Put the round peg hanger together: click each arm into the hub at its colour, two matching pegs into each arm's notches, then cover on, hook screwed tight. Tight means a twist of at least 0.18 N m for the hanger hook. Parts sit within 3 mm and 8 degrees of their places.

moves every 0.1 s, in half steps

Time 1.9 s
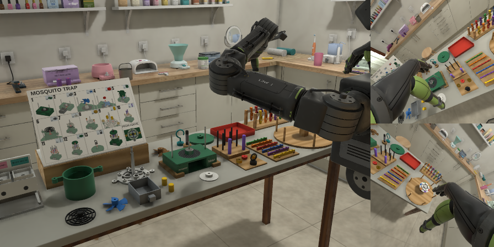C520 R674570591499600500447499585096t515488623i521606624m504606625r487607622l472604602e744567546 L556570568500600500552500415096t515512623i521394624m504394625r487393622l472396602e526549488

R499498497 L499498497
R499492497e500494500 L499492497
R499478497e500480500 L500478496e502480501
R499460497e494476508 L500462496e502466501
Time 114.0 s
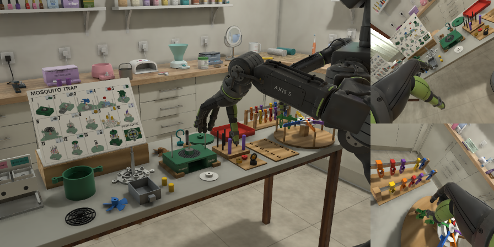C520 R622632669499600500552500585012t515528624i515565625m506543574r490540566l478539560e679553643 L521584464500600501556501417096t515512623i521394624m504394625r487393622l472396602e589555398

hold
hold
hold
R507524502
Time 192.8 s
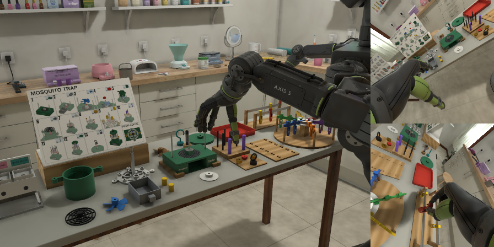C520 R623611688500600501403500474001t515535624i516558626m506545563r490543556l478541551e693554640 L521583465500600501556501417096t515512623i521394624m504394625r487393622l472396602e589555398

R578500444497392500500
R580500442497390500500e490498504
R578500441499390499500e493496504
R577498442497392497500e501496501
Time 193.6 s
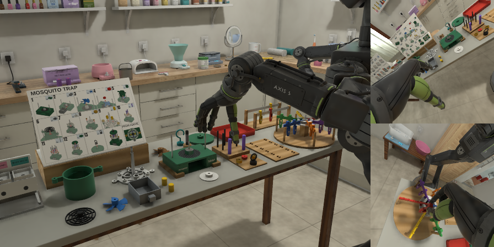C520 R656613664499600501527501404001t515535624i516558626m506545563r490543556l478541551e698554638 L521583465500600501556501417096t515512623i521394624m504394625r487393622l472396602e588555398

R546550467497438497500
R525568483499466499500
R510574494499486499500
R503560500
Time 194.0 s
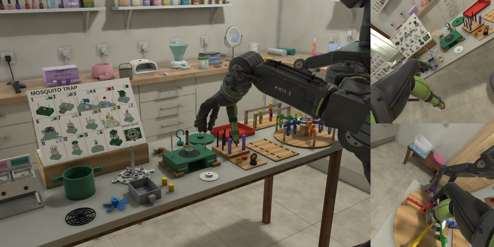C520 R661627661500600500548500412001t515535624i516558626m506545563r490543556l478541551e700556638 L521583465500600501556501417096t515512623i521394624m504394625r487393622l472396602e589555398

R500538500
R500518500
hold
hold
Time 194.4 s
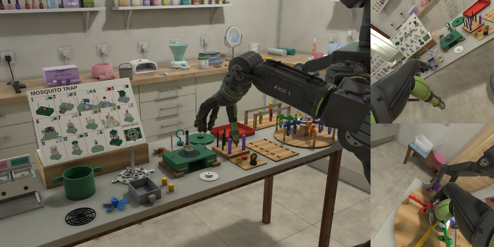C520 R661631661500600500548500412001t515535624i516558626m506545563r490543556l478541551e698557638 L521583465500600501556501417096t515512623i521394624m504394625r487393622l472396602e589555398

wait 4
R499498499
hold
R497500500
hold
hold
R501498499
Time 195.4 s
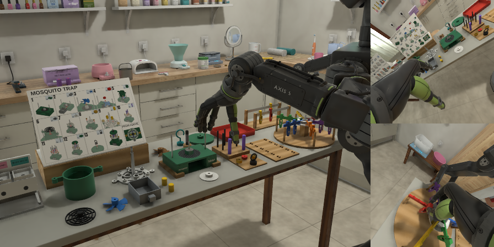C520 R660631661500600500548500412001t515535624i516558626m506545563r490543556l478541551e698557638 L521583465500600501556501417096t515512623i521394624m504394625r487393622l472396602e589555398

R503500495500502500500
R506504489
R505512490499502501500
R502518496
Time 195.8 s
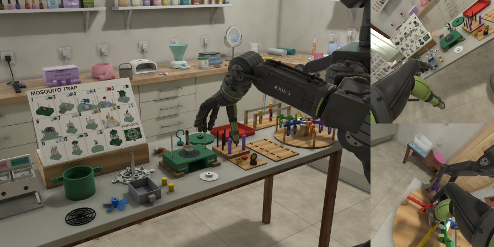C520 R661633659500600499547500412001t515535624i516558626m506545563r490543556l478541551e699558638 L521583465500600501556501417096t515512623i521394624m504394625r487393622l472396602e589555398

R501518499
R500516500
hold
hold
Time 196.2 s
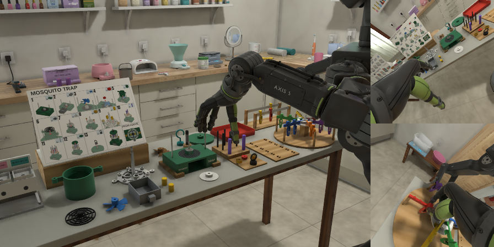C520 R661636659499600499546499411001t515535624i516558626m506545563r490543556l478541551e698558638 L521583465500600501556501417096t515512623i521394624m504394625r487393622l472396602e589555398

hold
Rt500505499i501494498
Rt500501500i500499500
Rt500498500i500502500
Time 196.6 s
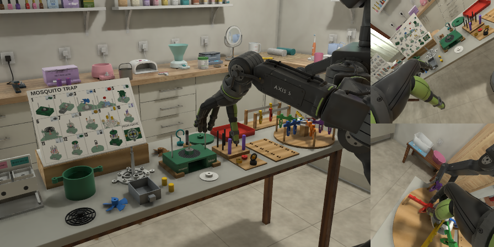C520 R661636659499600499546499411003t515534624i516558626m506545563r490543556l478541551e698558638 L521583465500600501556501417096t515512623i521394624m504394625r487393622l472396602e589555398

Rt500496500i499504500
Rt500494500i499507500m500500502r500499502l500499501
Ri499506500m500500504r500497503l501497503
Ri500503500m500499504r500498506l501498505
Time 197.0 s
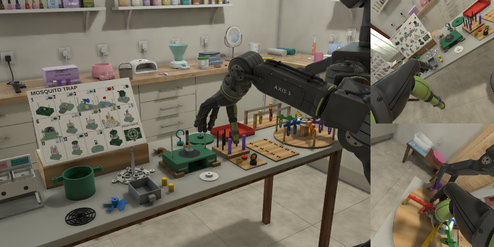C520 R661636659499600499546499411011t515529624i515565626m506545565r490541558l478540552e698558638 L521583465500600501556501417096t515512623i521394624m504394625r487393622l472396602e589555398

Rm500499507r500499504
R500492500m500500504r500500503l500500502
R501478499m500501504r500500502l500500502
R505472488501500499500m500500502r500500502
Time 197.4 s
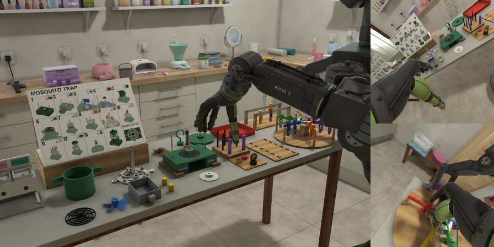C520 R661634659499600499547499411012t515528624i515566626m507544571r490540563l479539556e699558638 L521583465500600501556501417096t515512623i521394624m504394625r487393622l472396602e589555398

R511480474503500500500m500500502r500500502
R514496471504500502500m500500502r500500502l500500502
R508510482r500500502
R502518493
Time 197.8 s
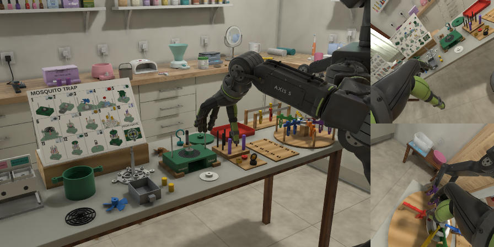C520 R663632654499600502546502411013t515527624i515566626m507544573r490540565l478539559e704557636 L521583464500600501556501417096t515512623i521394624m504394625r487393622l472396602e589555398

R501522499499500499500t500501500
R503524500t499502500m500499501
hold
R503522500t499503500
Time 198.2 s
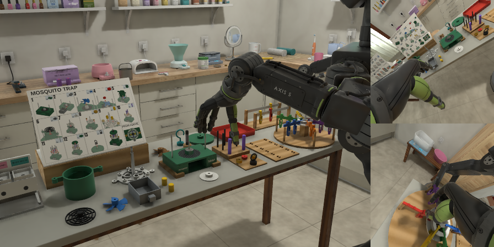C520 R663633654499600504546504411013t516527624i515566626m507543574r490540566l478539559e705557635 L520584464500600501556501417096t515512623i521394624m504394625r487393622l472396602e589555398

hold
Rt498503500
R503514500
R503500500t498503501
